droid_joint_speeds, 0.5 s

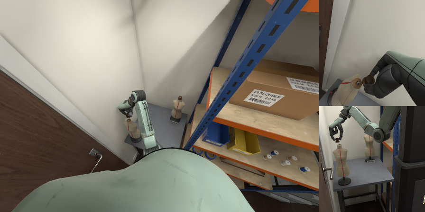R joints -38 20 107 29 -101 -40, 428 411 402, 0 0 -100, -1 100 0, 14, tips 20 33 149, 20 79 151, 8 54 76, -13 52 68. Torso joints 832. Base. Head 21 52. Camera 100 27 1085, 57 22 -79, 36 -93 0

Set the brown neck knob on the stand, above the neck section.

[-0.02, -0.10, 0.12, -0.01, -0.02, 0.03, 1.00, 0.000, 0.000, 0.000, 0.000, 0.000, 0.000, 0.000, 0.000, 0.000, 0.000, 0.000, 0.000, 0.000, 0.000, 0.000, 0.000, 0.00, 0.00]
